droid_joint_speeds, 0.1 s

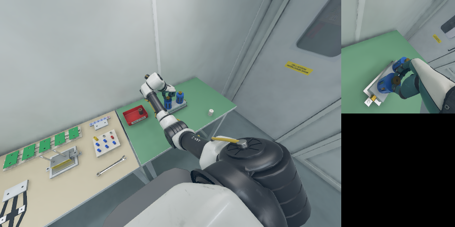R joints 40 5 65 -32 -94 70, 570 -372 147, 0 1 -100, 20 -98 -1, 18, tips 16 30 124, 24 64 125, 6 63 124, -10 40 61, -21 39 55. Torso joints 453. Base. Head -34 50. Camera 56 -47 701, 53 -36 -77, -56 -83 0

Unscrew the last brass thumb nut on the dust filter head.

[-0.51, 0.39, 0.95, 1.24, 0.61, -1.95, 0.96, -0.009, -0.013, 0.012, 0.000, 0.000, 0.000, 0.003, 0.013, 0.009, 0.000, 0.000, 0.000, 0.001, 0.001, -0.012, 0.000, 0.000, 0.000, 0.00, 0.00, 0.00]
